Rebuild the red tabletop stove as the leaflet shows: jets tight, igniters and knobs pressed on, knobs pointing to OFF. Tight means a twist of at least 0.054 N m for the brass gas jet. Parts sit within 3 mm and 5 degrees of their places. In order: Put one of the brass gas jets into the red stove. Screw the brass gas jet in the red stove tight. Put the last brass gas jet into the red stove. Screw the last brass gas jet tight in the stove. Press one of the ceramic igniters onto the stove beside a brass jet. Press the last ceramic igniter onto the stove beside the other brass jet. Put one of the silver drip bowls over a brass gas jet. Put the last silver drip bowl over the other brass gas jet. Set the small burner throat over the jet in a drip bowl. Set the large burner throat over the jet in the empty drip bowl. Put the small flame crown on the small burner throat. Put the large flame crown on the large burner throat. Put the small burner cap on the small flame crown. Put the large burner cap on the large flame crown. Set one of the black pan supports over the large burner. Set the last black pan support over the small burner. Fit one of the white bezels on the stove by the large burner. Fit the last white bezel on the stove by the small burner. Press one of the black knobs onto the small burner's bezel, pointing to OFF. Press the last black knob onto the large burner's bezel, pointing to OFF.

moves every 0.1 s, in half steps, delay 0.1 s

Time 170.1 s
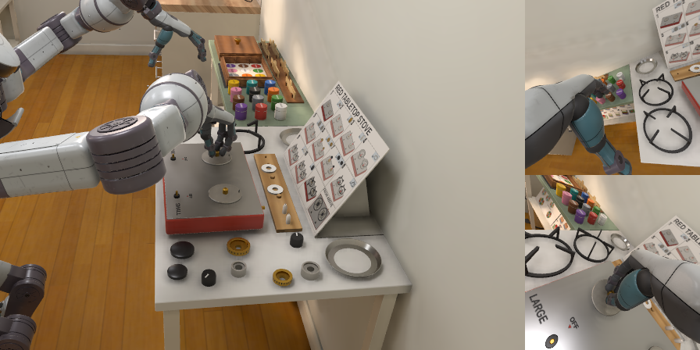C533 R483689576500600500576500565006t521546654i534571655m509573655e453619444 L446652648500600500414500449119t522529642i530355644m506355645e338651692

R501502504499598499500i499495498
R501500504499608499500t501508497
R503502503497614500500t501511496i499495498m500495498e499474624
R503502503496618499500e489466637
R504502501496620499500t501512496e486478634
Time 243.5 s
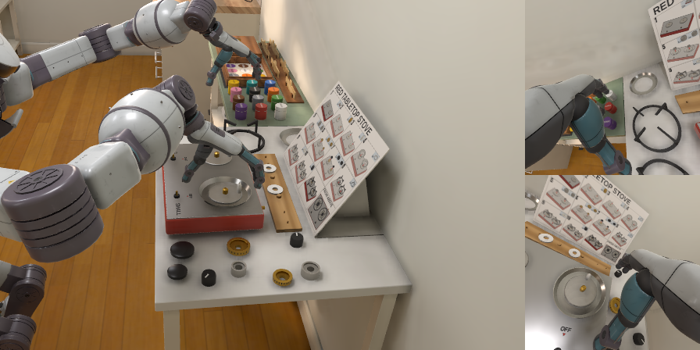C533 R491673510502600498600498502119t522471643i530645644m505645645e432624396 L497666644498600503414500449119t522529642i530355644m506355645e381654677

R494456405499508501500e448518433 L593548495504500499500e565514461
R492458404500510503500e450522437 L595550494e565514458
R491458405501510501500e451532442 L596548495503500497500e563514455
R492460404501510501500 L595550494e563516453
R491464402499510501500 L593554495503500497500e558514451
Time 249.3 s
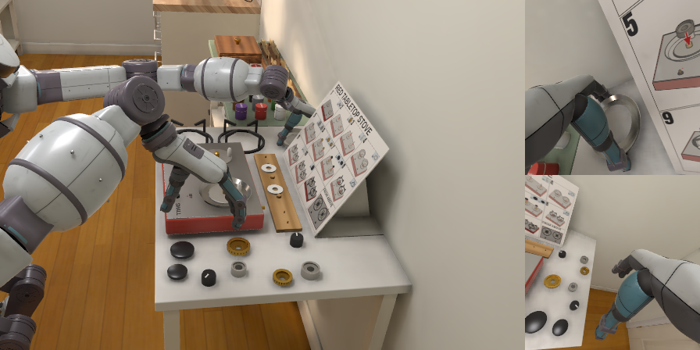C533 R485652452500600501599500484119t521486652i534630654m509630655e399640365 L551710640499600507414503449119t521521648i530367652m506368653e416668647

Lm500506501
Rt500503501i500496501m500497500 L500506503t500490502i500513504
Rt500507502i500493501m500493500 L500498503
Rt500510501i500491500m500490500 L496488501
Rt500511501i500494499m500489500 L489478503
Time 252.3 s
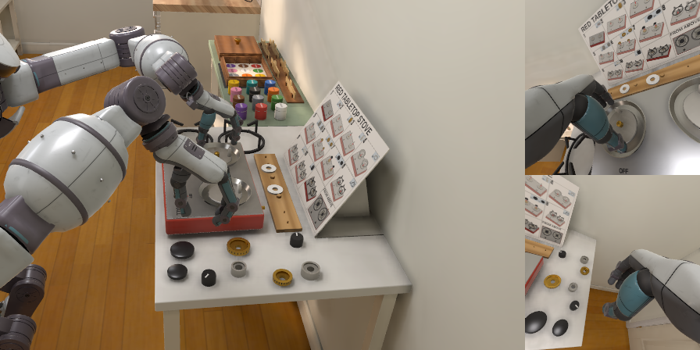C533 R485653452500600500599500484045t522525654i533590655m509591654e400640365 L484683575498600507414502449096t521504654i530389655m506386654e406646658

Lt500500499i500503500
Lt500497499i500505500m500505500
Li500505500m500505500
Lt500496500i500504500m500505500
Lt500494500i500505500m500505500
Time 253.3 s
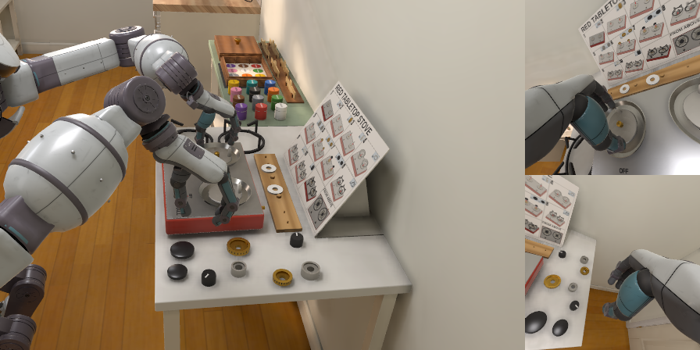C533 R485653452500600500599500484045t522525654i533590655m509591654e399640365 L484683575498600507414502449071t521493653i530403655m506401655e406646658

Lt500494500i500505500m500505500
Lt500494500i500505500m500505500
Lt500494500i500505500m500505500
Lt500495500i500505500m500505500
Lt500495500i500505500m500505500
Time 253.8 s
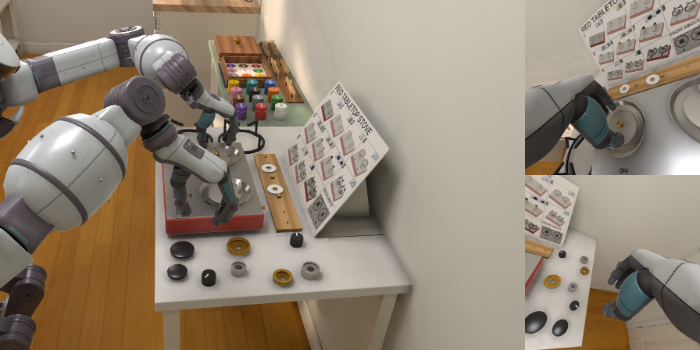C533 R485653452500600500599500484045t522525654i533590655m509591654e399640365 L484683575498600507414502449053t522484653i530411655m506409654e406646658

Lt500495500i500506500m500505500
Lt500495500i500506500m500505500
Lt500495500i500506500m500505500
Lt500495500i500506500m500505500
Lt500495500i500506500m500505500
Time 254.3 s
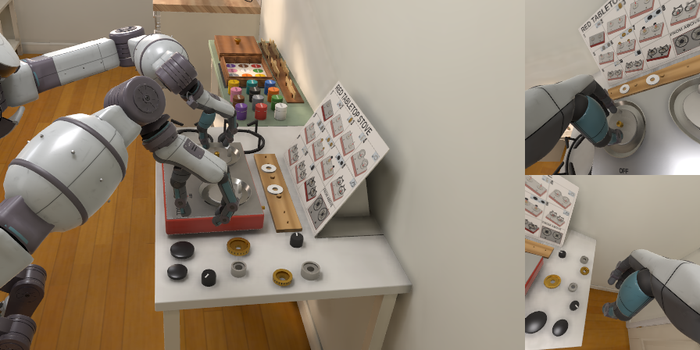C533 R485653452500600500599500484045t522525654i533590655m509591654e399640365 L484683575498600507414502449038t522477653i530420655m506417655e406646658

Lt500495500i500506500m500505500
Lt500495500i500506500m500505500
Lt500494500i500506500m500505500
Lt500494500i500506500m500505500
Lt500494500i500506500m500505500
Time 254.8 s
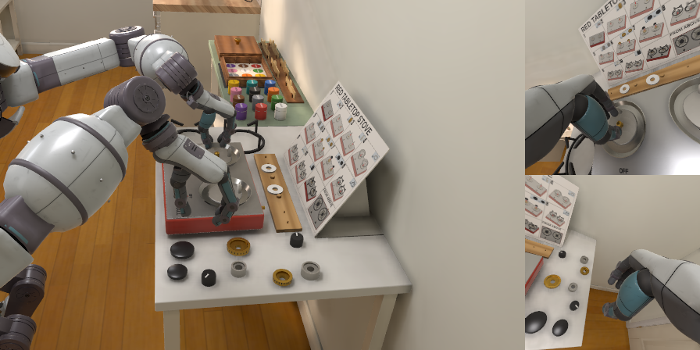C533 R485653452500600500599500484045t522525654i533590655m509591654e399640365 L484683575498600507414502449020t522468653i530430655m506426655e406646658

Lt500494500i500506500m500505500
Lt500494500m500505500
Lt499494500m500505500
Lt499494500m500505500
R501502501 L500498500t500494500m500504500
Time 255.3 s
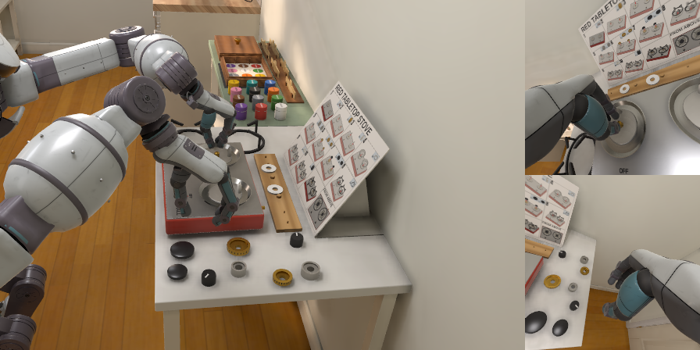C533 R485653452500600500599500484045t522525654i533590655m509591654e399640365 L484683575498600507414502449005t521460653i530436655m506433655e406646658

R510512510 L499482501t500494500
R520526520 L497464506t500494500e490462504
R528550531 L487452527t500494500e469442520
R535570539 L473446552t500498499i500501499e449460539
R538582544 L461448572497500500500t500494498i500504498m500502499e436484552
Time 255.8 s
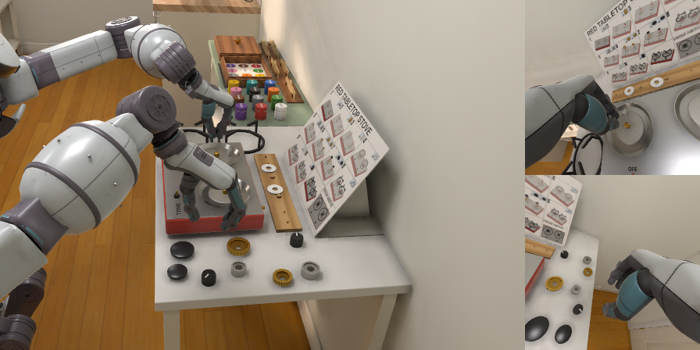C533 R491662457500600500599500484045t522525654i533590655m509591654e405640368 L481674581498600507414502449000t521451654i530435655m506436655e400638662

R541588547 L457454579t501490496i500507497m500503498e427494557
R541590544 L455460583497500500500t501490497m500503498e420492556
R538590541 L455462583497500500500t501498499i500502499m500499500
R536586537 L455466583m500499501
R532578536 L455466586497500500500t500499500
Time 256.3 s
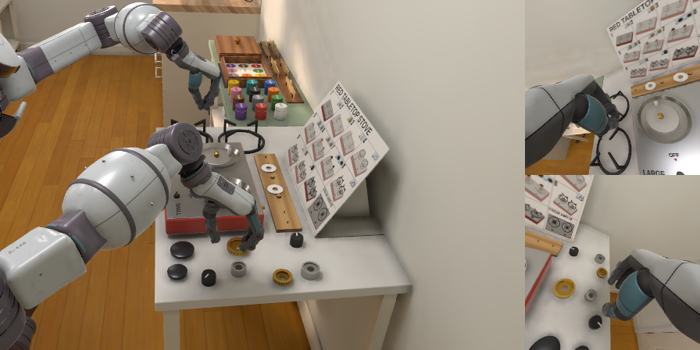C533 R502686469499600500599501484045t522526654i533590655m509591654e415645375 L470663603499600504414501449000t521450652i530436654m506437654e379637676

R522560526 L454470587e413508543
R514540514 L454472587e413502537
R507518507 L453472586497500500500
R501506501 L453472586
L454478587
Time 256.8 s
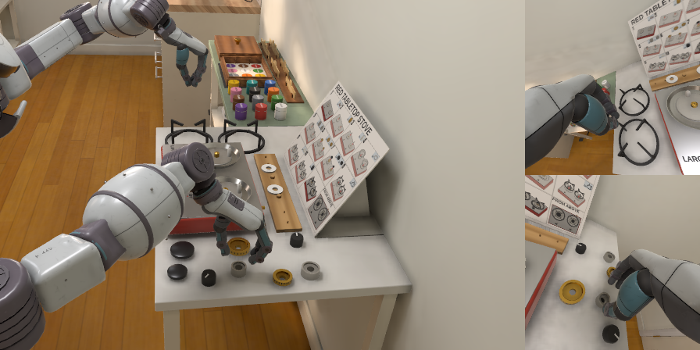C533 R505695473500600500599500484045t522526654i533590655m509591654e419648377 L459656623500600502414501449000t521451653i530436654m506437654e361639685

L454480587499500499500
L455484583
L460490573497500500500e426514513
L471500553e443506508
L483506534e465504504
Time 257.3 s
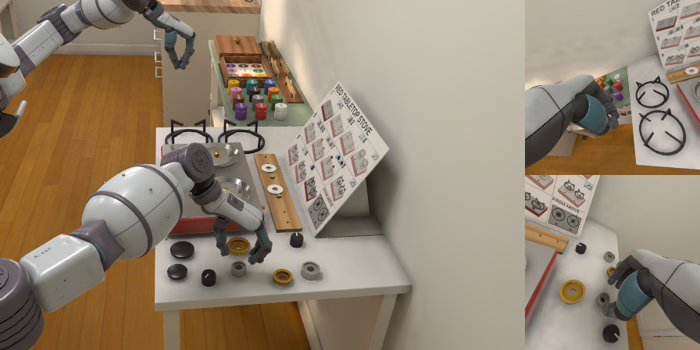C533 R505695473500600500599500484045t522526654i533590655m509591654e419648377 L447652646500600500414500450000t521451653i530436654m506437654e336644691

L493506515e483506503
hold
hold
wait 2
Lt500504501i500493502m500496501
Lt501519503i501479504m500486503
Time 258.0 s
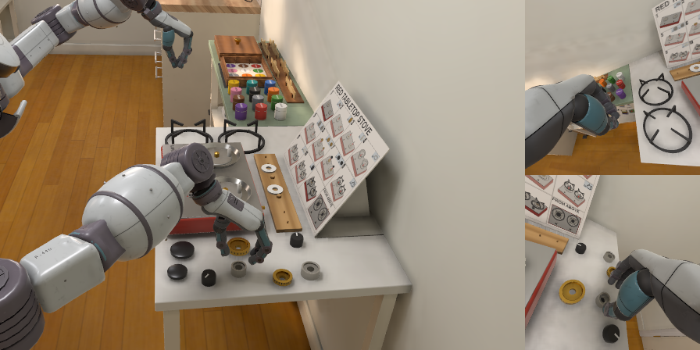C533 R505695473500600500599500484045t522526654i533590655m509591654e419648377 L446653648500600500414500450000t521451653i530435654m506437654e334645692

Lt498542503i502454504m501461505
Lt501547501i503453501m503448502
Lt501542497i502460496m503452497
Lt501526495i501478495
Lm501487496
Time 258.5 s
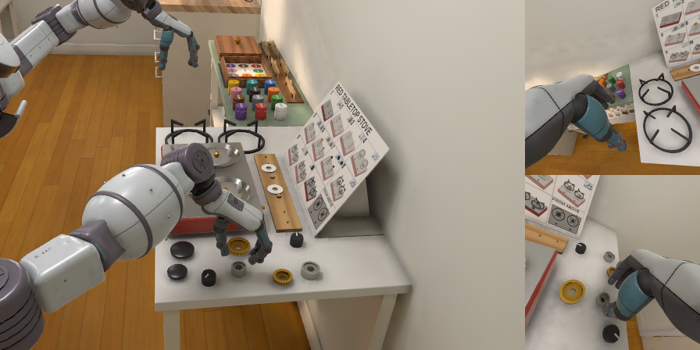C533 R505695473500600500599500484045t522526654i533590655m509591654e419648377 L446653648500600500414500449107t522505654i533378656m508378657e334645692

hold
R500502500
R499516501 Li500499500m500499500
R497532503
R499540501e501506501
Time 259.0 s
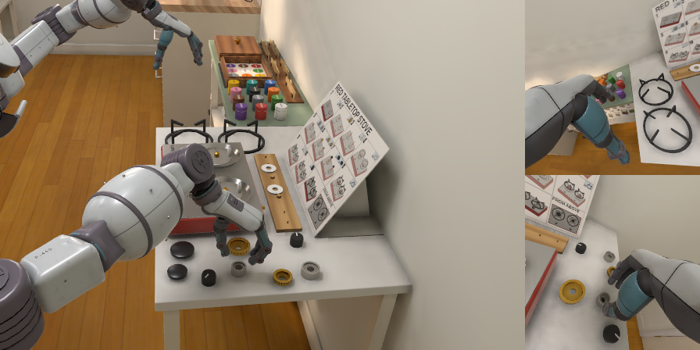C533 R505698473500600500599500484045t522526654i533590655m509591654e419649377 L446653648500600500414500449119t521514652i533371654m509370654e334645692

R501538501t500502500i500498500m500499501
R501530501t500504500i500496500m500496501
R499522501t500504499i500499500m500499500
R497512500t499501500i500499500m500499500
Rt499503500i500497500m500496500
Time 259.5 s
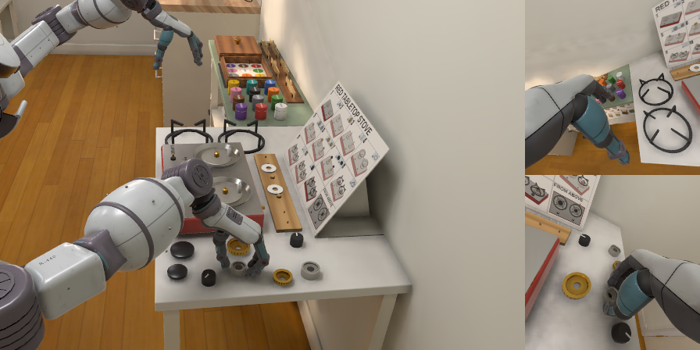C533 R505705473500600500599500483039t522529653i533588655m509589655e419651377 L446653648500600500414500449119t521514652i533372654m509370654e334645692

Rt500503500i500495500m500495500
Rt500505500i500495500m500494500
Rt500505500i500495500m500494500
Rt500499500i500495500m500494500
Rt500503499i500498499m500498499
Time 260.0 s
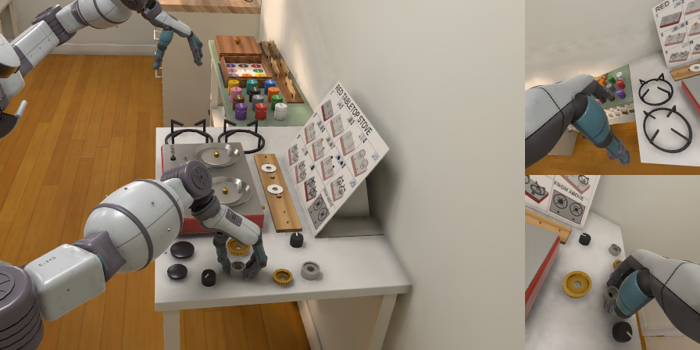C533 R505706473500600500599500483030t521532654i533583655m509583655e419651377 L446653648500600500414500449119t521514652i533372654m509370654e334645692

Rt501510498i500497499m500497498
Rt502517496i499496498m500496497
hold
Rt501514497i499493499m499493498
R501496501 Lt500494501i500502500m500502500
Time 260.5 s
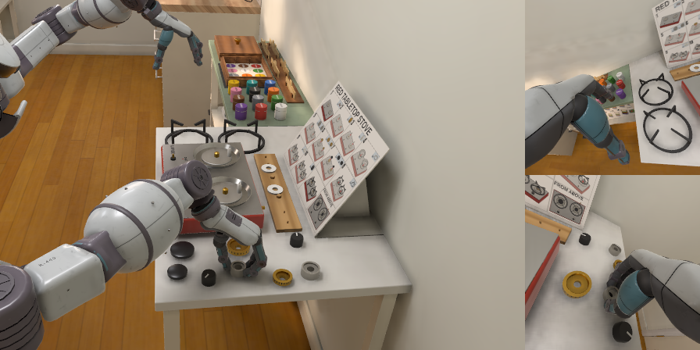C533 R505706473500600500599500483028t522534653i533582654m509583654e419651377 L446653648500600500414500449119t521514652i533372654m509370654e334645692

R501484501i499492498 Lt500490501i500505500m500506500
R500470506500502500500 Lt500488501i500507500m500509500
R496454524500510500500 Lt500489500i501506498m500510500
R490442547499518501500 Lt500490500i501504498m500510500
R485442568499526501500e560460564 Lt500490500i501505499m500510500
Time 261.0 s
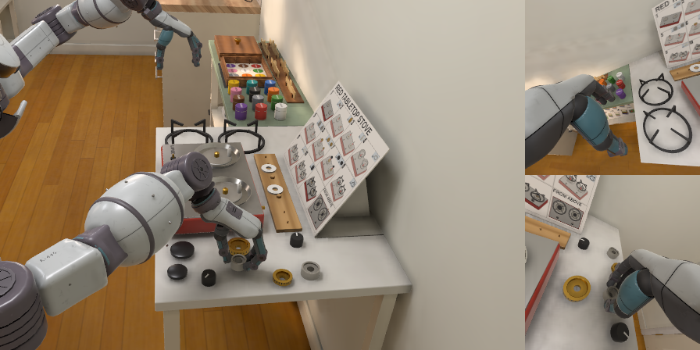C533 R504699477500600501598500479027t522534653i534581654m508582654e423648381 L446653647500600500414500449096t521499653i533384655m509380654e334645692

R485450582499532501500 Lt500489500i500507500m500511500
R484458589499536499500 Lt500489500i500510500m500511500
R482464593500536500500 Lt500489500i500511500m500511500
R479468596499536501500e568450610 Lt500490500i500511500m500511500e501500499
R478474597499538501500e555416619 Lt500491500i500511500m500511500
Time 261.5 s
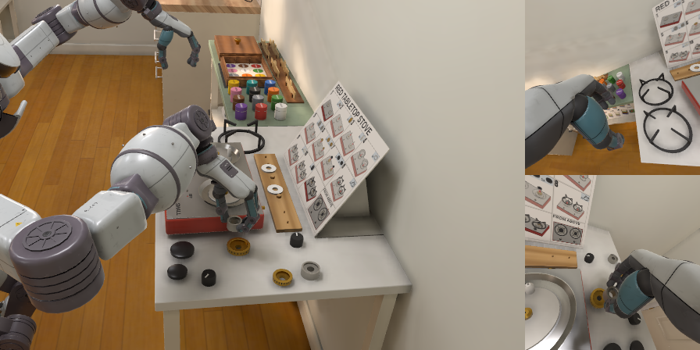C533 R500687499500600501587501451027t522534653i534581654m508582654e441638405 L446653648500600500414500449065t521482653i534396655m509398654e334645692

R479476599497538500500e541396622 Lt500492500i500510500m500511500
R479478596497538500500e534408629 Lt500492500i500510500m500511500
R479486590499536501500e523420620 Lt500492500i500511500m500511500
R484494580500532500500e519446610 Lt500491500i500511500m500506500
R490502558500522500500e512468581 Lt500498500i500505500m500505500
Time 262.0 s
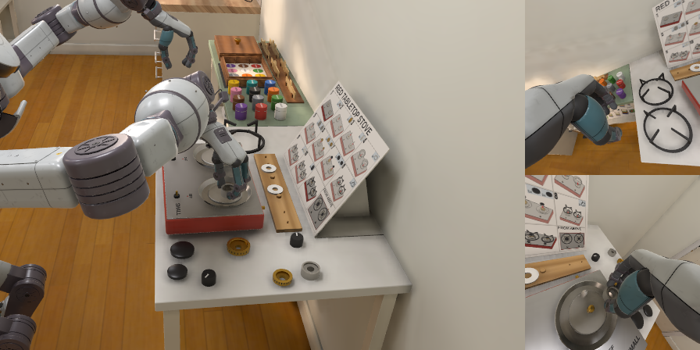C533 R495682522500600500568500426027t522534653i534581654m508582654e449619431 L446653648500600500414500449038t521471653i534411655m509413654e334645692

R493510532500514500500e505480548 Lt500497500i500505500m500504500
R497506514e498480524 Lt500500499i500501500m500501500
R499500504500502500500e496482513 Lt500494499i499504499m500502499
Re496488504 Lt500499500i500501500m500501500
R500500500 Lt500499500i500501500
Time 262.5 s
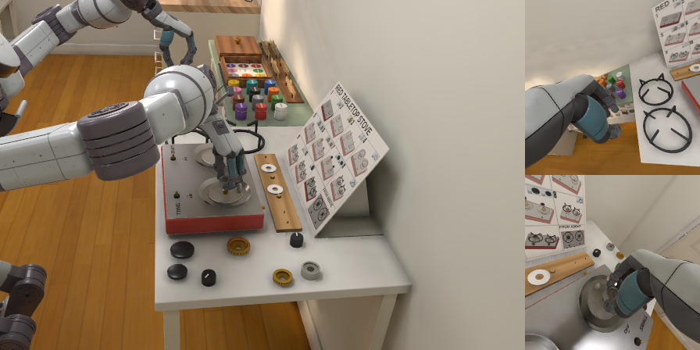C533 R493683530500600500558500418027t522534653i534581654m508582654e450611443 L446653648500600500414500449024t521464653i533420654m509419654e334645692

Lt501495499i500504499m500504499
Lt500501500i500501500m501500500
Lt500496500i500502500m500502500
Lt499502501i500497501m500498501
hold
Li500498500
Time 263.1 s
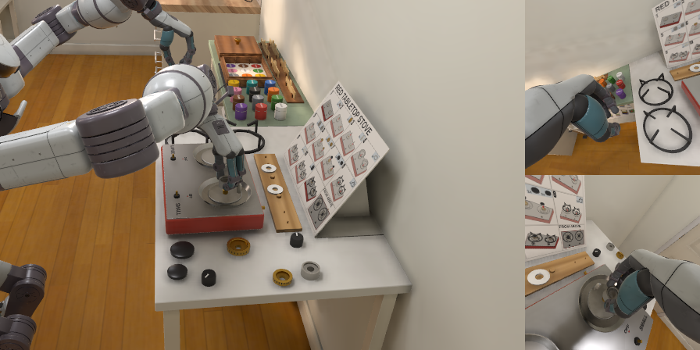C533 R493683530500600500558500419027t522534653i534581654m508582654e450611443 L446653648500600500414500449021t521462653i534421655m509421654e334645692

R500502500
R501510501t500514497m501494498 Lt500501500
R500520503
R499524501
R500524500
R500518500
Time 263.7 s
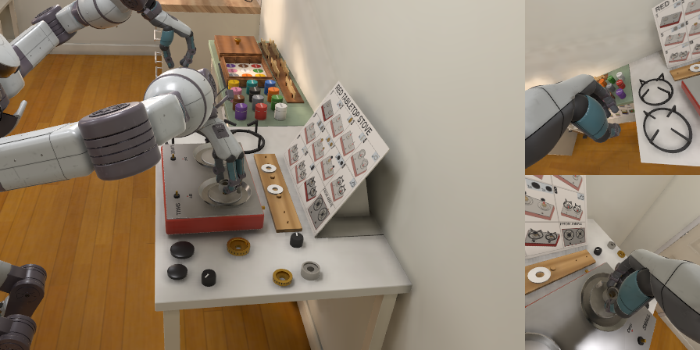C533 R493687531500600500558500419027t521534653i534581654m509582655e451614444 L446653648500600500414500449024t521464653i533420654m509420655e334645692

R500512500
R500506500
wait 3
Rt501507498i499497499m500497499
Rt500501500i500500501m500499500
Rt500499500i500501500m500501500
hold
